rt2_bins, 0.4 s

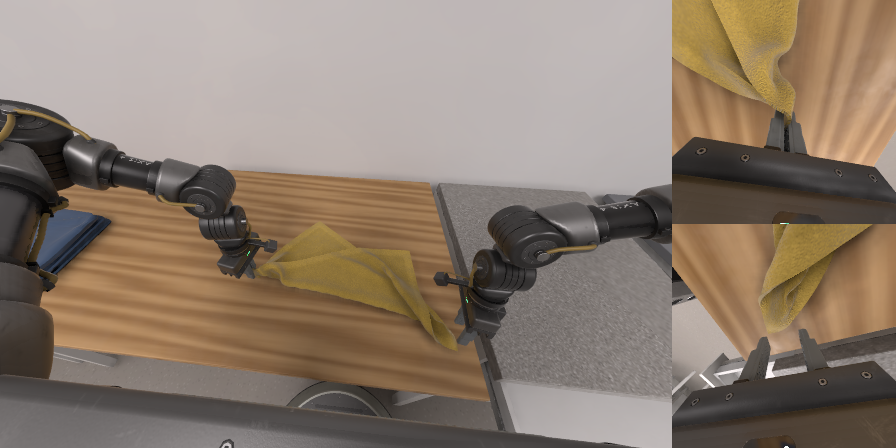R 324 -276 173, -21 0 -98, 96 -21 -20, 41. L 425 270 180, 0 0 -100, -98 20 0, 3. Base. Head 5 48. Camera 129 7 738, 67 6 -74, 9 -100 0

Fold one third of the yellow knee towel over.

0 130 125 151 128 128 128 153 128 128 128 128 128 128 255 128 128 128 128 128
